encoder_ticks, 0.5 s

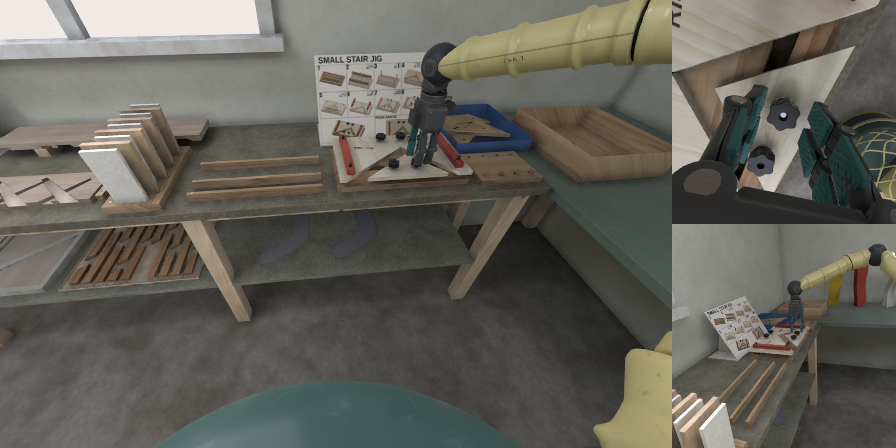R joints 131 36 40 90 124 71 114, 817 -275 87, 1 -1 -100, -99 -17 -1, 44. Torso joints 404. Base. Head -2 45. Camera 132 -4 493, 71 -3 -71, -4 -100 0
3541,2454,2507,3075,3456,2853,3349,44,404,0,0,2048,2021,2559

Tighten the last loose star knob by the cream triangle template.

3600,2452,2525,3050,3493,2930,3331,44,404,0,0,2048,2021,2559
